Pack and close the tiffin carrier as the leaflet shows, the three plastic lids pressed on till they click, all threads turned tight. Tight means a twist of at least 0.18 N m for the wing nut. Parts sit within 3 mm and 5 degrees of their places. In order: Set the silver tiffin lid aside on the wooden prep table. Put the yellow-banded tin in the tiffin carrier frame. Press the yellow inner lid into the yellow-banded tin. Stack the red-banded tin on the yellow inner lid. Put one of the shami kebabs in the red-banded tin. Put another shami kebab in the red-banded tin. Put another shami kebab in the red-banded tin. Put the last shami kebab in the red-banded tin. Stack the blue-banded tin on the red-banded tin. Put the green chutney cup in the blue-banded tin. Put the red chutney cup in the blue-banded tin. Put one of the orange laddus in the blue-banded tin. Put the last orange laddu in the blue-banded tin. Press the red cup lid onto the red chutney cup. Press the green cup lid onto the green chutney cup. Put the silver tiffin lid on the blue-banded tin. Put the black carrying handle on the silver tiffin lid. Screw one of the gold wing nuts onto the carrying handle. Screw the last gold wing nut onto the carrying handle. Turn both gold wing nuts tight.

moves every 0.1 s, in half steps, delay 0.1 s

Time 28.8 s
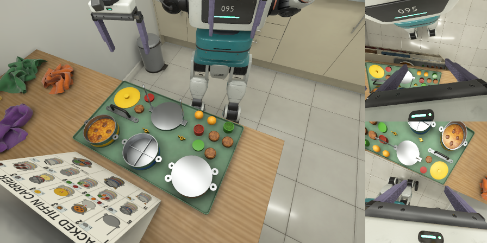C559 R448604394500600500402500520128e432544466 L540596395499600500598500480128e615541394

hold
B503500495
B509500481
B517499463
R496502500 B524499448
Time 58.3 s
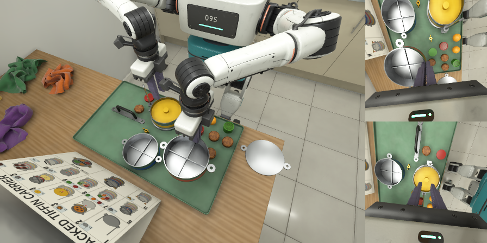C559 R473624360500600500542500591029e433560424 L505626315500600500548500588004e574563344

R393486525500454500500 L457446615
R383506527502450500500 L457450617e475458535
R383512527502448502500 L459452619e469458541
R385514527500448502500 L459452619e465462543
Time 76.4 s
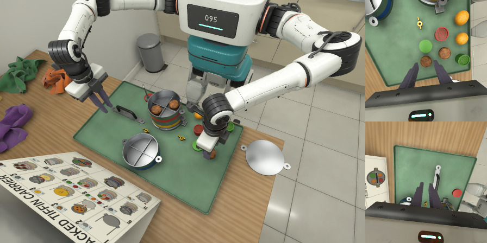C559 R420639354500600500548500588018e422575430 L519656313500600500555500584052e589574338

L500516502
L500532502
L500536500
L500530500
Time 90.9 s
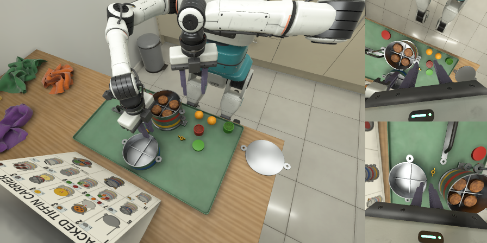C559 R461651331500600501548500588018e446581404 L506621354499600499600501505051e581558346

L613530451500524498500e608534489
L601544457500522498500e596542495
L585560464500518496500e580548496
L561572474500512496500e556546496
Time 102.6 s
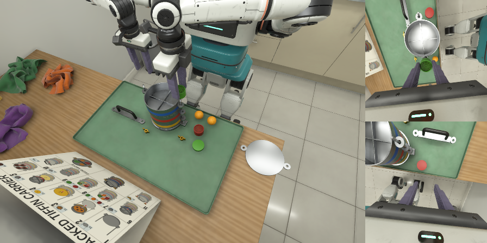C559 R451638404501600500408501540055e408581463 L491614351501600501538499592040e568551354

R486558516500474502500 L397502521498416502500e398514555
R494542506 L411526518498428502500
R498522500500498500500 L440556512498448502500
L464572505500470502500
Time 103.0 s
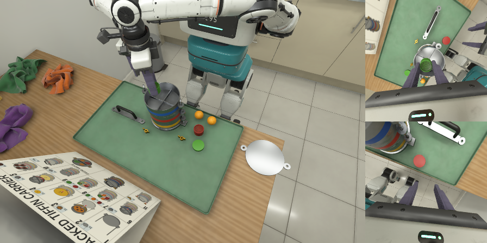C559 R448649407500600500403500523055e407587470 L470616356501600500481500598040e545554366

L484564502500486502500
L496544498
L500522500
hold
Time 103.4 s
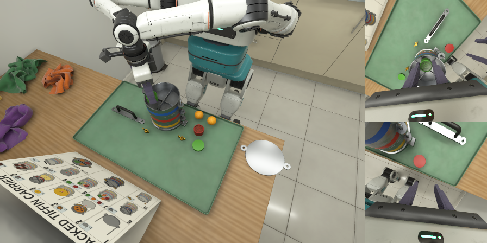C559 R448649407500600500403500523055e407588470 L467628356500600500471500596040e541559365

hold
hold
L500510498
L500520498
L500528498
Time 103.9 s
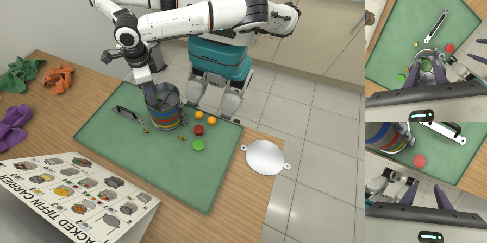C559 R448649407500600500403500523055e407588470 L467629356500600500472500596040e541560365

L498530498
L500524500
L500516500500500500510
L500508500500500500506
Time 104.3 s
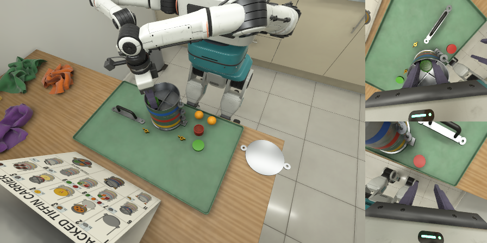C559 R448649407500600500403500523055e407588470 L466635356500600500472500596040e541562363

hold
hold
hold
hold
L500484500
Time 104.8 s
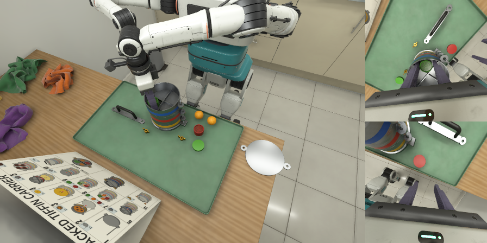C559 R448649407500600500403500523055e407588470 L466636356500600500472500596046e541562363

L502466498
L512444494500498500500
L528432489500496500505
L559442476500494500500e558454486
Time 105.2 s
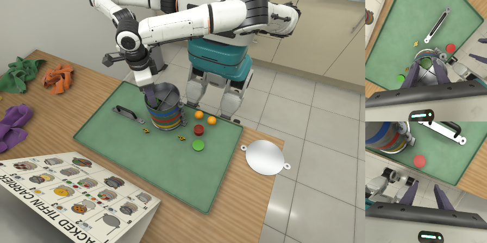C559 R448649407500600500403500523055e407588470 L467629356500600500471500596046e542560364

L589464464500492500500e587452472
L605478457500490500500
L611484453500488498500
L609488453500488498500
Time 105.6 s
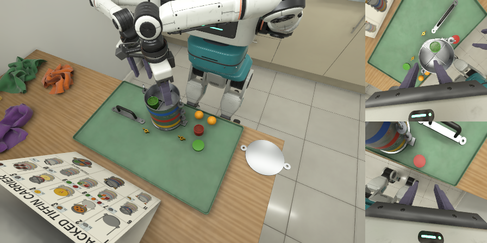C559 R448650407500600500403500523055e407588470 L484620349499600500466500594051e559550359

L603496457502490498500
L583520466502492498500
L557546478500494498500e548506485
L528566489e520512487
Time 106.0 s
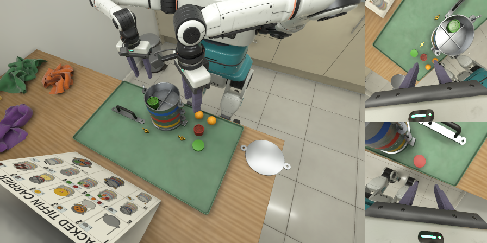C559 R448649407500600500403500523055e407588470 L506620340499600500458500591051e580549353

L510578496e502520484
L502586500e492526482
L498584500e488528482
L500582500e486528482
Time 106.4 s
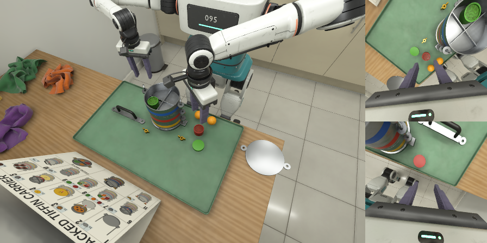C559 R448649407500600500403500523055e407588470 L510636338500600500457500590051e582552349

L500578500e486528484
L500562500e490522488
L498542500e492516492
L500520500e496508496
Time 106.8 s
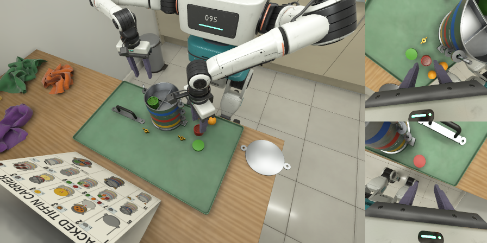C559 R448649407500600500403500523055e407588470 L510651338500600500457500590051e579558346

L500506500e500502500
hold
hold
L500516500
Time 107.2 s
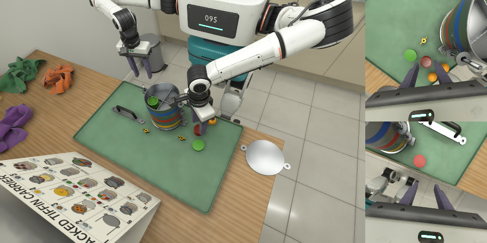C559 R448649407500600500403500523055e407588470 L510655338500600500457500590051e579559345

L498532500
L498536500
L500528500
L500518500e502514492
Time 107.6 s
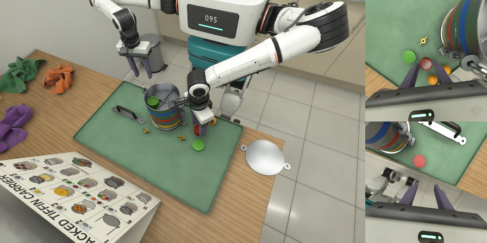C559 R448649407500600500403500523055e407588470 L509661338500600500457500590051e577562344

hold
hold
L500498500500500500487
hold
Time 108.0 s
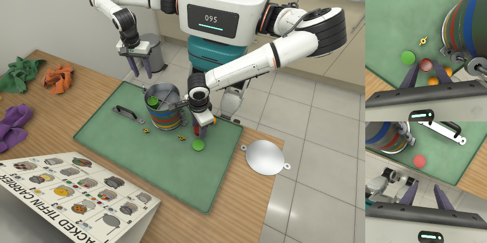C559 R448649407500600500403500523055e407588470 L509663338500600500457500590051e577564343

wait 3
L500500500500500500496
hold
hold
L500484500
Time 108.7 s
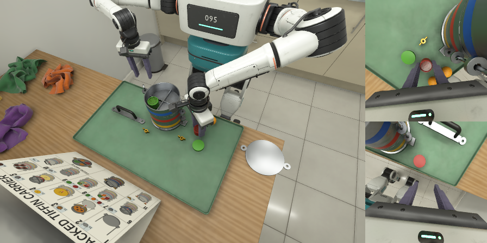C559 R448649407500600500403500523055e407588470 L509663338500600500457500590040e577564343

L500462500
L500426500
L500396500
L500378500
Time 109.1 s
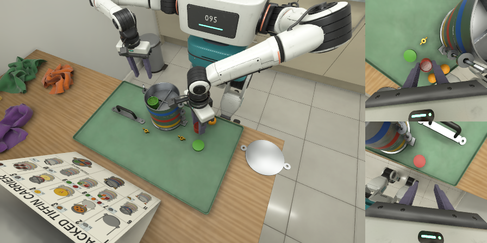C559 R448649407500600500403500523055e407588470 L509654338500600500457500590040e579560345

L496370502
L484372516500502500500e495454534
L467382533500506500500e473456537
R500500500 L442408556500512498500e447466539
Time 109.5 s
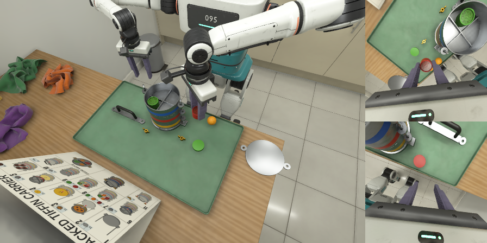C559 R448649407500600500403500523055e407588470 L508627339499600500458500591040e582551351

L422440574500516498500e425478538
L416482580500516500500e421492534
L424516574500514502500
L447550551500510502500
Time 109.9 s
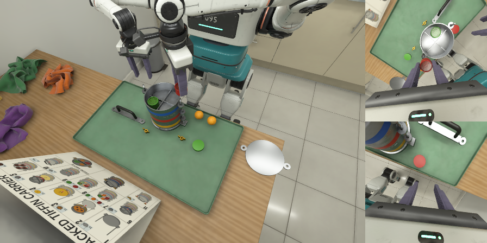C559 R448649407500600500403500523055e407588470 L493613354501600500468500595040e568546359

L469570529
L486566512502502500500
L496546504
L500524500
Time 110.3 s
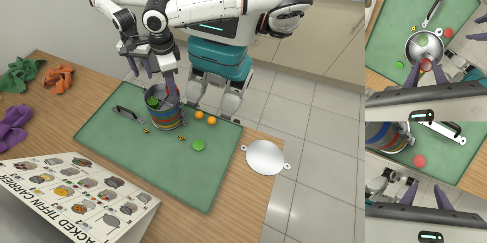C559 R448649407500600500403500523055e407588470 L485625362501600500472500596040e559550359

hold
hold
hold
L500508500
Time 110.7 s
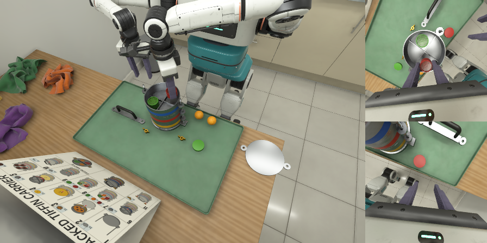C559 R448649407500600500403500523055e407588470 L485628362500600500472500596040e559551358

L498518502
L498528502
L500530500
L500524498
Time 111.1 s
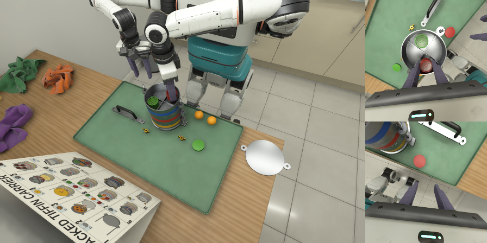C559 R448649407500600500403500523055e407588470 L485633362501600500472500596040e558552358

L500516498500500502510
L500508500500500502506
L500502502500500500500
hold
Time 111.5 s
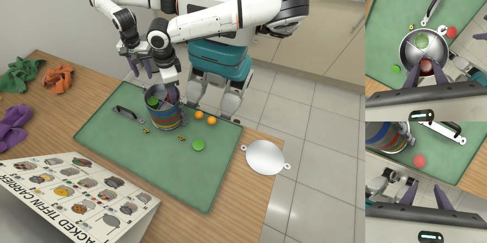C559 R448649407500600500403500523055e407588470 L485636362500600500472500596040e558553357

L500500500
hold
hold
hold
L500484500
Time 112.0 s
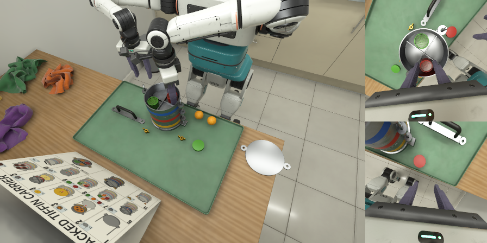C559 R448649407500600500403500523055e407588470 L485636362500600500472500596046e558553357

L502464500e506482512
L506436498500496500500
L516418494500492500500
L534432489500480500500
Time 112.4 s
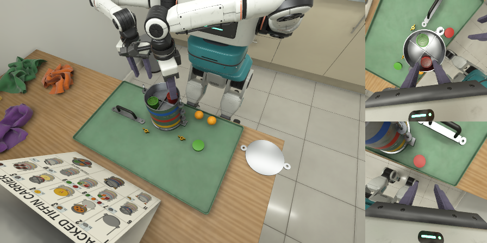C559 R448650407500600500403500523055e407588470 L486626362500600500470500596046e560550359

L557466482500468500500
L579512474500458500500
L593546470500450498500
L599566469500446498500e582492486
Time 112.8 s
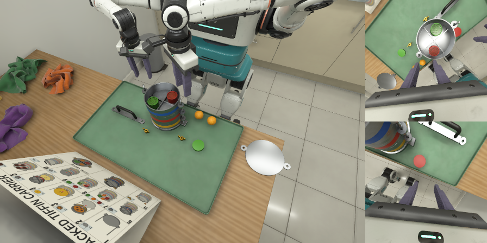C559 R448649407500600500403500523055e407588470 L499622357499600500447500585046e572545358

L597574469500446500500e576496490
L583578474500454500500e562510486
L567584480500464498500e545532471
L544586487500476498500e527548461
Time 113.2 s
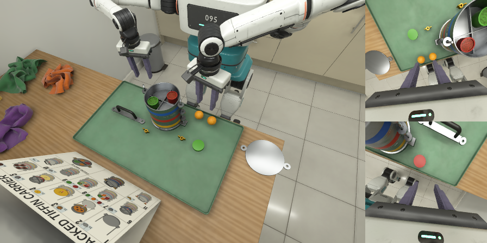C559 R448649407500600500403500523055e407588470 L519638351499600500420499560046e589545355

L526580491500486500500e513550462
L512562494e501536474
L504544498e494528482
L500522500e496518488
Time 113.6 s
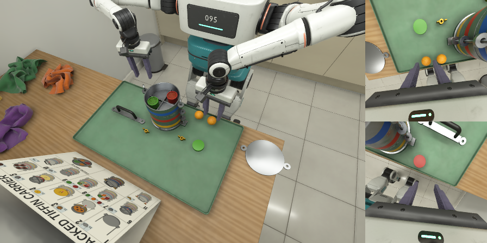C559 R448649407500600500403500523055e407588470 L524654349500600500414499552046e592554348

Le498506496
hold
hold
L500516500
L498532500
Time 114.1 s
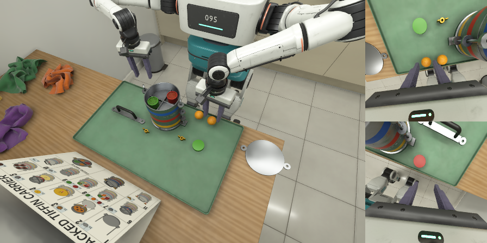C559 R448649407500600500403500523055e407588470 L524656349500600500415500552046e592557346

L498536502e490526486
L498530500500498500500e498532482
L502518500e502524488
hold
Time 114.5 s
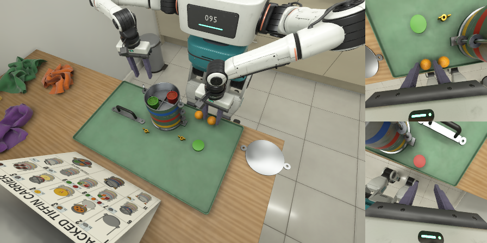C559 R448649407500600500403500523055e407588470 L524663349500600500414500552046e590561343

hold
L498498500500500500488
hold
hold
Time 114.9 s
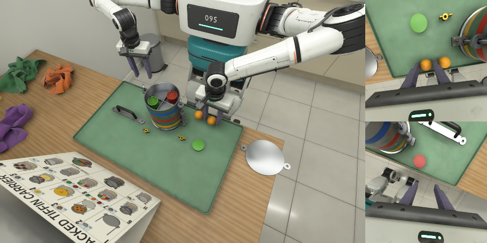C559 R448649407500600500403500523055e407588470 L524663349500600500414500551046e591563343

hold
hold
hold
hold
L500500500500500500497
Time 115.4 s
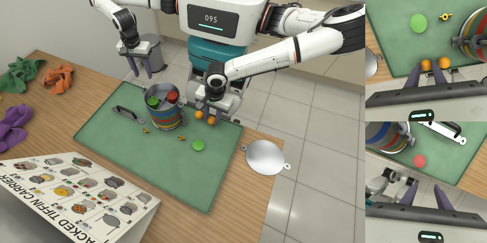C559 R448649407500600500403500523055e407588470 L524663349500600500414500551036e591563343

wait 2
L500486500
L500468500
L500438500
L500412500
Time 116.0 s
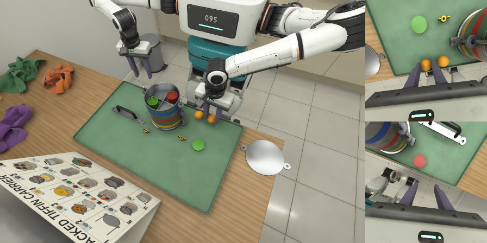C559 R448649407500600500403500523055e407588470 L524658349500600500414500551036e592561343

L498392500
L492382500500496500500
L474384499500486500500e489454530
L452394501500476498500
